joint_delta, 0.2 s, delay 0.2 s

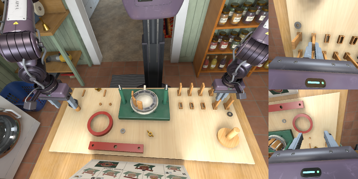R joints 106 50 -119 79 -75 13 -60, 546 -359 244, 0 0 -100, -4 -100 0, 65. L joints 90 61 -124 104 -57 -7 -51, 411 320 94, 0 0 -100, -2 -100 0, 8. Torso joints 864. Base. Camera 832 -1 728, -60 -13 -79, -7 99 -11

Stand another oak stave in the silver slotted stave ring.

R500501500501500500500500 L534514517534453509508492 B500500500
